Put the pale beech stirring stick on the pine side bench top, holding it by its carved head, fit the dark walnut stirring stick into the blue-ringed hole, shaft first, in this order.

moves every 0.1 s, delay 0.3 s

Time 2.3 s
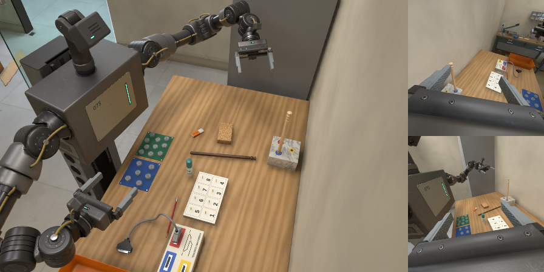C549 R440691371544513589590493457110e348713316 L545692494509531405401511494106e495705591

L508507485508484507500e509484495
L509508484508483508496e519496484
L510508484508482508500
L510509483508481508495e531500469
L510508483508481507500e529492470
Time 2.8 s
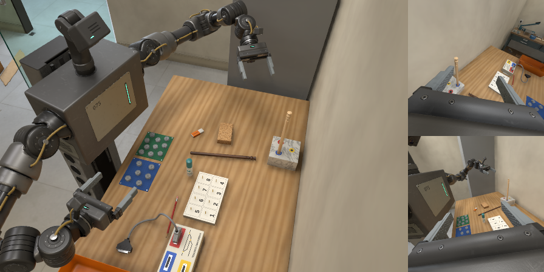C549 R440691371544513589590493457110e348713316 L548695489524542413403503475093e496699591

L509507484507481506496e527486470
L508507485506480506500e525482470
Re499499500 L508507485506480506496e524476469
Re499499500 L508508484506479505500e520465471
L509507484505479504495e515453473
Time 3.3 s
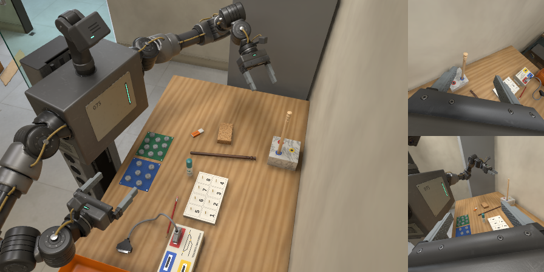C549 R440691371544513589590493457110e348713316 L553699481543556429416496446084e510697578

L508506484505479503500e512446472
L508507486505479503496e509443469
L508507486504479503500e507442461
L508507487504479502500e504443456
L507506488503480502500e501450455
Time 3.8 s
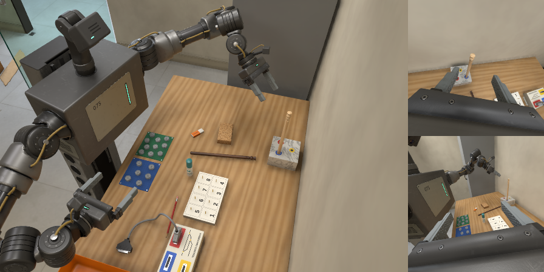C549 R440691371544513589590493457110e348713316 L558702474559565452439496421071e519679564

L506505490503483501500e499458457
L504504493502487500500e498471467
L503502496502492500500e498481478
L501502499501496500500e498489489
Le497491496
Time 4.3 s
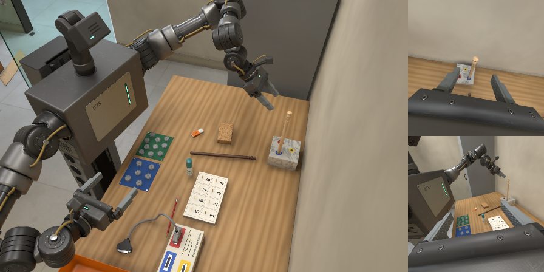C549 R440691371544513589590493457110e348713316 L561705467569569476468499405071e521654545

hold
Le497494500
hold
hold
hold
